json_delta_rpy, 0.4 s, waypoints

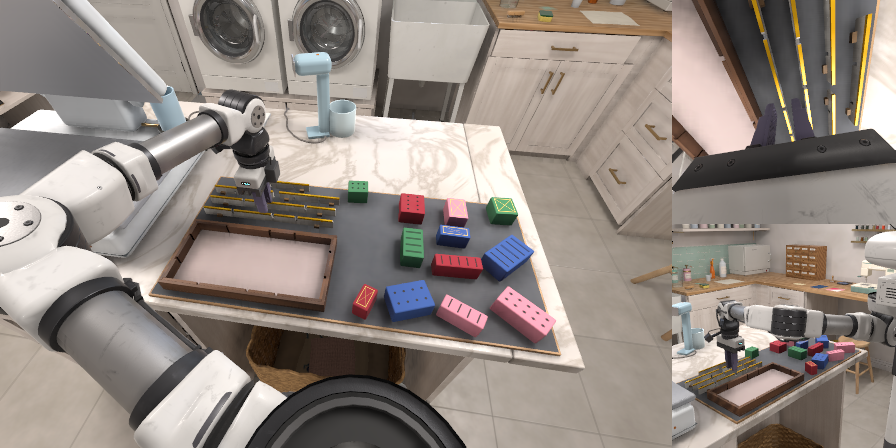R 728 250 945, 0 0 -100, 100 -1 0, 22. Base. Head 9 49. Camera 247 12 1451, 65 10 -75, 15 -99 0

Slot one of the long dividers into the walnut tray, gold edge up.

{"arm": {"position": {"x": -2.8, "y": -0.4, "z": -29.0}, "rotation": {"roll": 0.4, "pitch": 0.1, "yaw": -0.1}}, "base": {"forward": -0.2, "left": -0.3, "turn_left": 0.0}}
